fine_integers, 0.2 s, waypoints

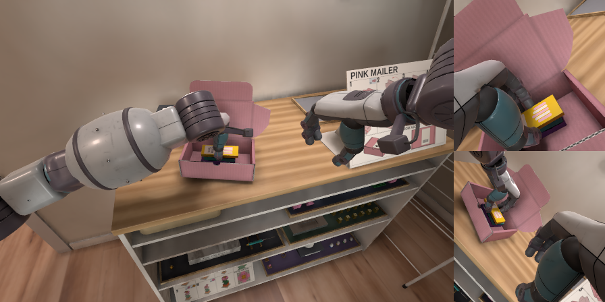R 607 -180 206, 22 -9 -97, 81 57 13, 51, tips 21 22 153, 30 94 154, 6 94 155. L 748 65 69, 14 0 -99, -99 1 -14, 35, tips 21 -31 154, 30 -86 155, 6 -86 154. Base. Head 4 41. Camera 229 6 511, 75 5 -66, 7 -100 0
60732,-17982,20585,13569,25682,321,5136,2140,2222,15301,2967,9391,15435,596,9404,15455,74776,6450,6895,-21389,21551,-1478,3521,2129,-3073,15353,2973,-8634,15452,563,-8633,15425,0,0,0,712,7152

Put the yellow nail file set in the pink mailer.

60718,-17984,20614,13449,25724,317,5177,2153,2184,15305,2963,9412,15438,599,9413,15477,74655,6445,5297,-21531,21435,-1442,2167,2132,-3118,15348,2973,-8638,15452,563,-8632,15426,29,11,-5,875,7151
